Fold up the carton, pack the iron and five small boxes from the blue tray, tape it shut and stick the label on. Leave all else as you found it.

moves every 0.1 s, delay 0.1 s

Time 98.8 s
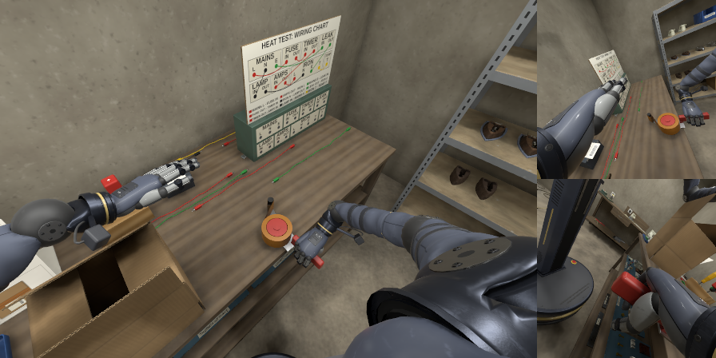C548 R534701330476595478430468436012t515503625i519531601m506528587r492526586l481532598e585611308 L454610327545587521460541418029t555396575i527357597m504347602r482355597l460377585e379585230 E472548

Ri500499495m500501494r500499492l502499496
Ri500499495m500501494r500499491l502499496
Ri500500495m500502495r500499491l502499496
Ri500500495m499502495r500500492l503499495
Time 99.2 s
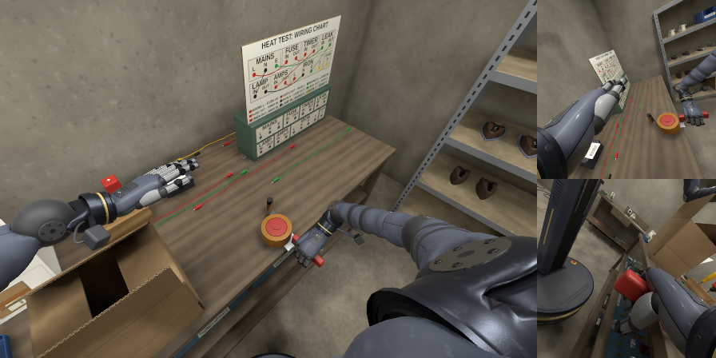C548 R534701330476595478430468436011t515503625i519529594m506529578r492524576l482529591e585611308 L454610327545587521460541418029t555396575i527357597m504347602r482355597l460377585e379585230 E472548

Ri500500495m499503496r500501493l503499495
Ri500500495m499503497l503499495
Ri500500495m500503497l502499495
Ri500501495l502500495
Ri500501495l502500495
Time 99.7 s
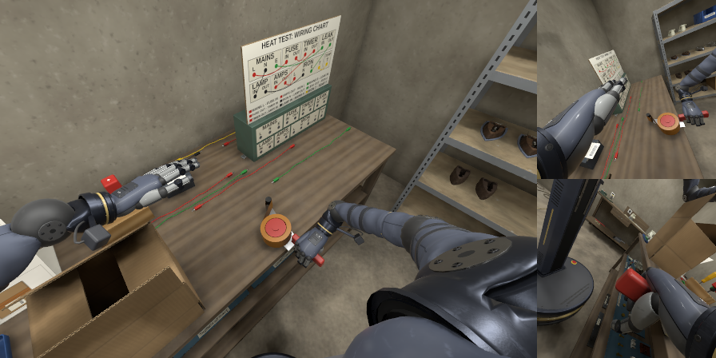C548 R534701330477595477430468436013t515503625i519530584m505531575r492525572l482527583e585611308 L454610327545587521460541418029t555396575i527357597m504347602r482355597l460377585e379585230 E472548

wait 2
Rt495511499i500502495l503500495
Rt497526499l503500495
Rt499534499i500502496l503500495
Rt504537493i501502496l503500494
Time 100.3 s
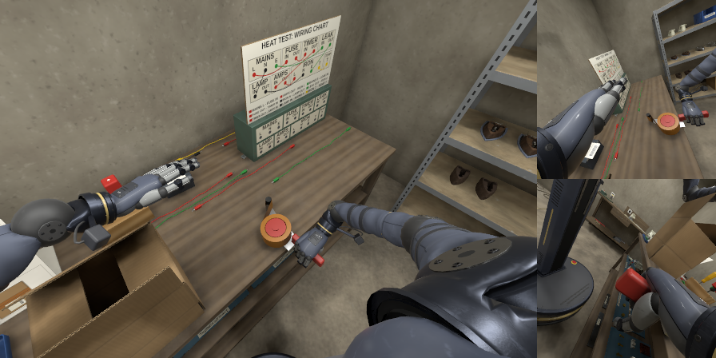C548 R534701330477595477430468436003t512514624i519532578m505531575r492525572l482527579e585611308 L454610327545587521460541418029t555396575i527357597m504347602r482355597l460377585e379585230 E472548

Rt507538484i501502495l503499493
Rt505538479l503499492
Rt504534475i500501494l503499492
Rt505530472l503498491
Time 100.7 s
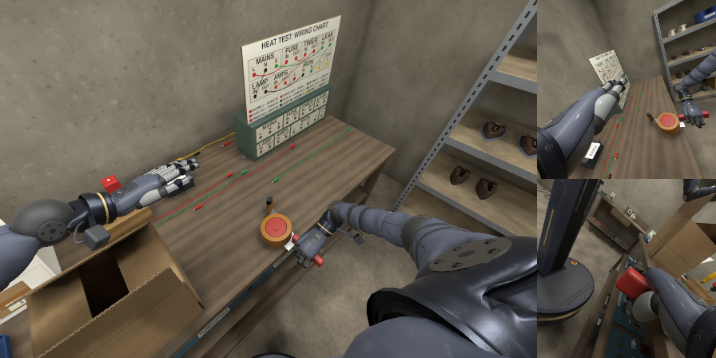C548 R534701330477595477430468436000t516551614i520535575m505534575r492525572l482528575e585611308 L454610327545587521460541418029t555396575i527357597m504347602r482355597l460377585e379585230 E472548

Rt506527471l503498490
Rt505525473l503498490
Rt505522478
hold
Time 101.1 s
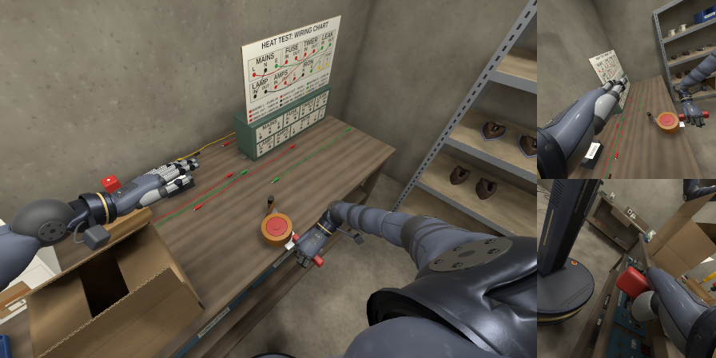C548 R534701330477595477430468436000t516558603i520535575m505534575r492525571l482527573e585611308 L454610327545587521460541418029t555396575i527357597m504347602r482355597l460377585e379585230 E472548

R500497500
R500488500
R500478500
R500473500
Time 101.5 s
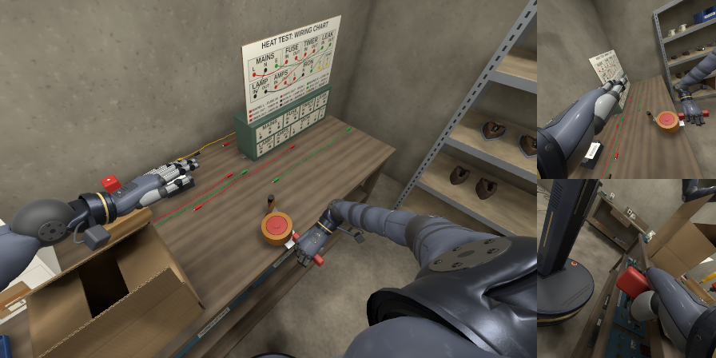C548 R534698330477595477430468437000t517558603i520535575m505533575r493525571l482527573e586610308 L454610327545587521460541418029t555396575i527357597m504347602r482355597l460377585e379585230 E472548

R501471500
R500470500e520482501
R500474500e517483501
R500484500
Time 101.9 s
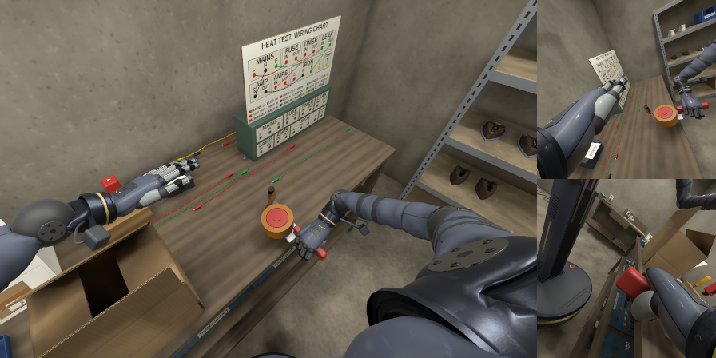C548 R534686330478595477430468437000t516558603i520535575m505533575r493525571l482527573e595604308 L454610327545587521460541418029t555396575i527357597m504347602r482355597l460377585e379585230 E472548

hold
hold
hold
R500499500502500502500
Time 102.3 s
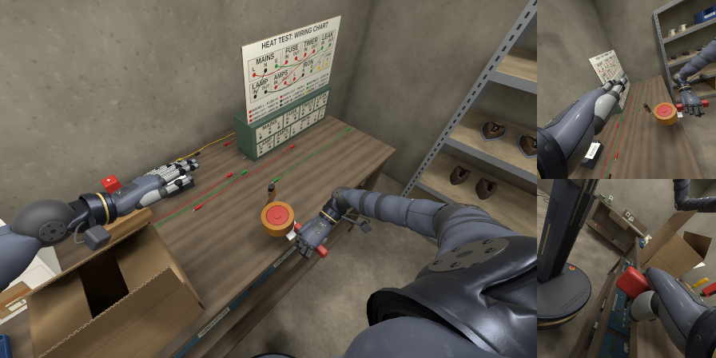C548 R534684330477595477430468437000t516558603i520535575m505533575r493525571l482527573e597601308 L454610327545587521460541418029t555396575i527357597m504347602r482355597l460377585e379585230 E472548

R500495500
R500476500
R500457500 L500499499
R500448500502500502500
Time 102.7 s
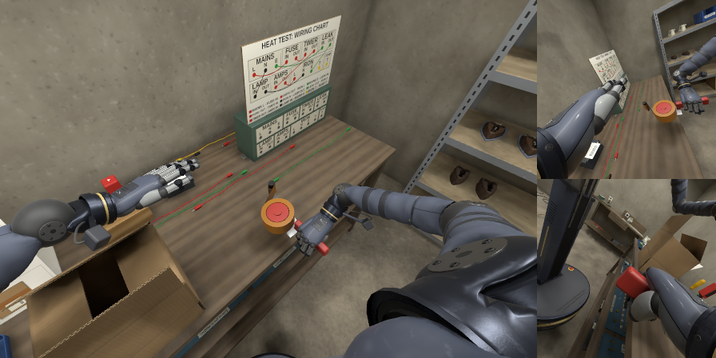C548 R534677330477595477430468437000t517558603i520535575m505533575r493525571l482527573e600599308 L454610327545587521460541418029t555396575i527357597m504347602r482355597l460377585e379585230 E472548

R500447500502500502500
R499447500e518469502
R499448500e515469503
R500448500e514471501
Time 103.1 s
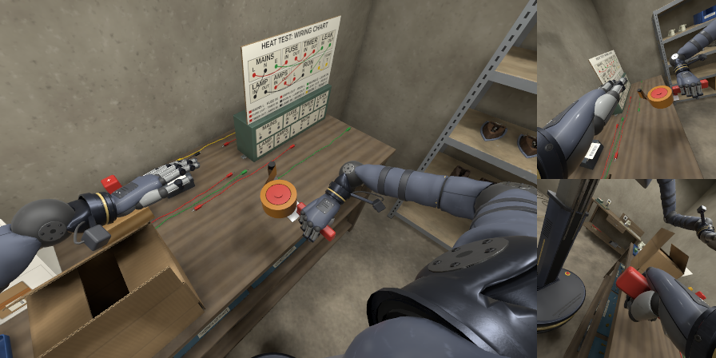C548 R534654330476595478430468436000t517558603i520535575m505533575r493525571l482527573e609586309 L454610327545587521460541418029t555396575i527357597m504347602r482355597l460377585e379585230 E472548

R500447500e512472500
R500447500e510474499
R500448499e509475498
R500448499e508475498
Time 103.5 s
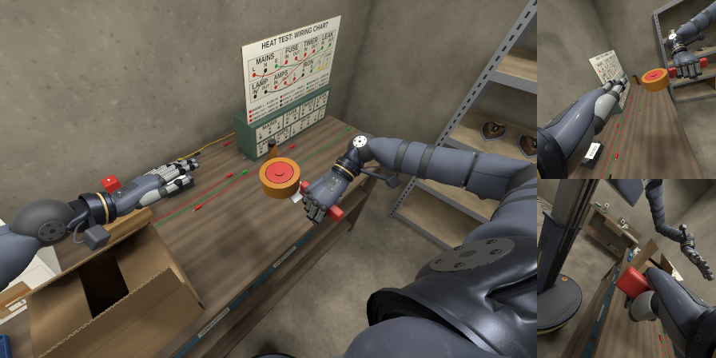C548 R534631330476595478430468436000t517558603i520535575m505533575r493525571l482527573e615574308 L454610327545587521460541418029t555396575i527357597m504347602r482355597l460377585e379585230 E472548

R500448500e506479498
R500448500e505480498
R500452500e503484499
R500470500e501491500
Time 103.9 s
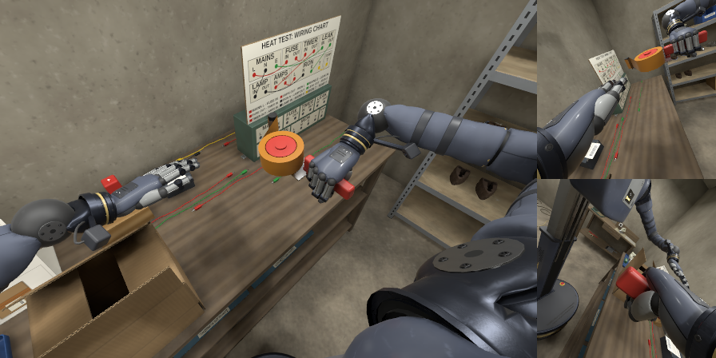C548 R534608330476595478430468436000t517558603i520535575m505533575r493525571l482527573e618564307 L454610327545587521460541418029t555396575i527357597m504347602r482355597l460377585e379585230 E472548

R500490500e500497500
Re500499500
R500499500
hold
